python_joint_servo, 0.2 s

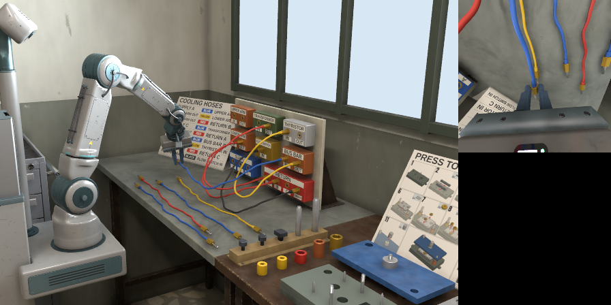R joints -10 13 11 114 21 34 -72, 513 223 93, 24 35 -90, -95 25 -16, 15. Torso joints 380. Base. Camera -266 -1459 611, 50 83 -25, 86 -51 0
arm.servo_j([-0.183, 0.225, 0.186, 1.984, 0.373, 0.602, -1.260])
arm.gripper.move(0.015)
torso.move(0.380)
base.move(0.000, 0.000, 0.000)

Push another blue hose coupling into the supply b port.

arm.servo_j([-0.281, 0.210, 0.110, 1.971, 0.221, 0.562, -1.004])
arm.gripper.move(0.000)
